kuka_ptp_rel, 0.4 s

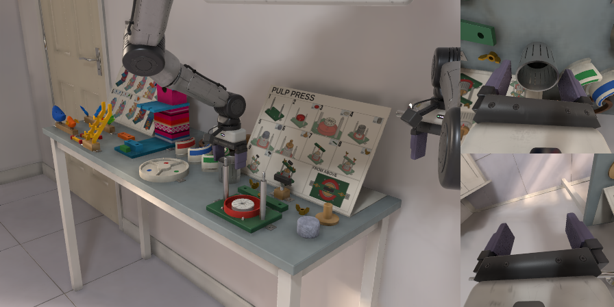R joints -38 2 0 142 0 -105 34, 157 -248 248, -1 -4 -100, 54 84 -4, 94. L joints 31 36 -67 68 51 -60 6, 454 299 65, -1 0 -100, 46 89 0, 85. Torso joints 729. Base. Camera -732 -133 549, 88 32 -34, 34 -94 0

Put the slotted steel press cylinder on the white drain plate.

L: PTP_REL {A1 -0.21, A2 -1.08, A3 0.00, A4 -2.32, A5 0.03, A6 1.15, A7 -1.00}
